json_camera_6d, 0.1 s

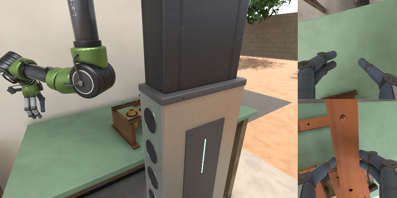R 110 -158 1035, 12 78 61, 87 -38 31, 40, tips 0 -28 145, 12 29 146, -12 29 146. L -496 60 713, 4 93 37, -18 -36 91, 44, tips 0 31 146, 12 -30 147, -12 -30 147. Base. Camera 475, -4 -92 -38
{"right": {"position": [0.110, -0.158, 1.035], "rotation": [-0.475, -0.491, 0.730, 0.871, -0.379, 0.313], "gripper": 0.040, "thumb": [0.000, -0.028, 0.145], "index": [0.012, 0.029, 0.146], "middle": [-0.012, 0.029, 0.146]}, "left": {"position": [-0.496, 0.060, 0.713], "rotation": [-0.982, 0.105, -0.155, -0.183, -0.362, 0.914], "gripper": 0.044, "thumb": [0.000, 0.031, 0.146], "index": [0.012, -0.030, 0.147], "middle": [-0.012, -0.030, 0.147]}, "base": [0.000, 0.000, 0.000]}

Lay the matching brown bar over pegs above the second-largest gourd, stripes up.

{"right": {"position": [0.043, -0.134, 0.979], "rotation": [-0.500, -0.400, 0.768, 0.859, -0.342, 0.381], "gripper": 0.025, "thumb": [0.000, -0.008, 0.138], "index": [0.012, 0.011, 0.141], "middle": [-0.012, 0.011, 0.141]}, "left": {"position": [-0.496, 0.060, 0.713], "rotation": [-0.982, 0.106, -0.154, -0.183, -0.363, 0.914], "gripper": 0.044, "thumb": [0.000, 0.031, 0.146], "index": [0.012, -0.030, 0.147], "middle": [-0.012, -0.030, 0.147]}, "base": [0.000, 0.000, 0.000]}
